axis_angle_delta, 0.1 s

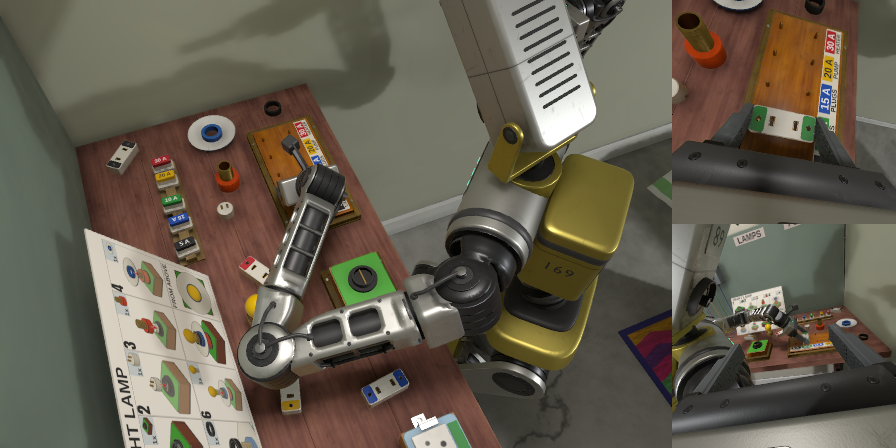R 146 -253 299, 59 80 -8, 80 -59 -1, 110. L 431 34 45, 48 -43 -76, -67 -74 0, 76. Base. Camera 55 638 966, 24 -50 -83, -90 -44 0

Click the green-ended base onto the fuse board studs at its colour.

right position: 0.0 0.0 0.0
left position: 0.0 0.0 -0.1; rotation: -0.89 -0.46 -0.01 0.5; gripper: 9.1
base: 0.0 0.0 0.0
